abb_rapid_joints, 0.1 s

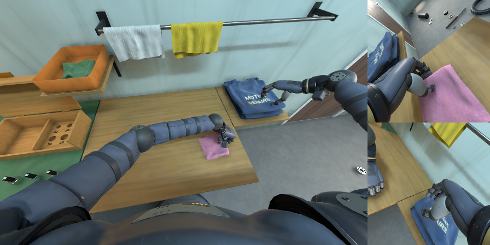R joints 36 73 -31 82 -68 60 132, 544 -442 1023, 11 17 -98, 74 65 20, 37, tips 15 21 124, 21 72 125, 4 73 125, -13 73 122, -28 76 109. L joints 55 -12 -88 61 62 -49 -11, 427 -246 816, -1 7 -100, -12 99 7, 25, tips 15 -27 124, 21 -67 125, 4 -68 125, -13 -65 121, -28 -67 109. Torso joints 752. Base. Head -3 54. Camera 123 -4 1453, 58 -3 -81, -5 -100 0
T_ROB_R: MoveAbsJ [35.7,73.2,-30.8,82.0,-68.1,60.4,131.6], vmax, fine, tool0;
T_ROB_R: g_MoveTo 36.7;
T_ROB_R: Set_thumb [14.9,20.8,124.1];
T_ROB_R: Set_index [20.7,72.0,125.4];
T_ROB_R: Set_middle [3.7,73.0,125.4];
T_ROB_R: Set_ring [-12.7,73.4,121.9];
T_ROB_R: Set_little [-27.8,75.6,109.4];
T_ROB_L: MoveAbsJ [55.4,-12.1,-87.5,60.7,61.6,-49.4,-11.3], vmax, fine, tool0;
T_ROB_L: g_MoveTo 25.1;
T_ROB_L: Set_thumb [15.0,-27.1,123.8];
T_ROB_L: Set_index [20.8,-66.6,124.8];
T_ROB_L: Set_middle [4.1,-67.9,125.0];
T_ROB_L: Set_ring [-12.7,-65.0,121.4];
T_ROB_L: Set_little [-27.6,-67.0,109.3];
Set_torso [751.6];
Set_base [0.0,0.0,0.0];
Set_head [-2.8,54.5];

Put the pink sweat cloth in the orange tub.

T_ROB_R: g_MoveTo 36.6;
T_ROB_R: Set_thumb [15.0,20.2,124.2];
T_ROB_R: Set_index [20.8,72.4,125.5];
T_ROB_R: Set_middle [3.7,73.7,125.4];
T_ROB_R: Set_ring [-12.6,73.9,121.9];
T_ROB_R: Set_little [-27.7,75.9,109.4];
T_ROB_L: MoveAbsJ [55.3,-11.8,-87.5,61.0,61.6,-49.5,-11.3], vmax, fine, tool0;
T_ROB_L: g_MoveTo 12.1;
T_ROB_L: Set_thumb [16.1,-38.5,121.3];
T_ROB_L: Set_index [20.8,-61.1,123.9];
T_ROB_L: Set_middle [4.1,-65.3,124.0];
T_ROB_L: Set_ring [-12.7,-63.0,121.3];
T_ROB_L: Set_little [-27.0,-64.5,109.2];
Set_head [-2.7,54.5];
